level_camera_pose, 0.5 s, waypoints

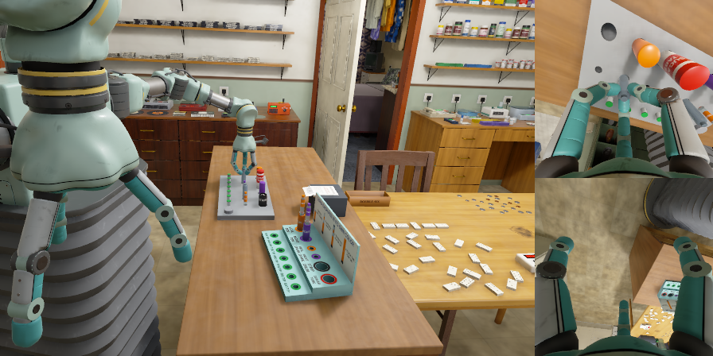R -154 211 289, 0 100 0, 17 0 99, 142, tips 0 -82 147, 71 41 147, -71 41 147. L -70 523 1358, 0 100 0, 85 0 -53, 12, tips 0 14 146, 12 -7 145, -12 -7 145. Base. Camera 592, 2 37 93, 100 -4 0
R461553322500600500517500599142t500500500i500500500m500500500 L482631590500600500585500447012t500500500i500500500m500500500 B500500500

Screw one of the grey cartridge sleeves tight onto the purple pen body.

L485616587501600500585499447000t500487493i484510490m516509490
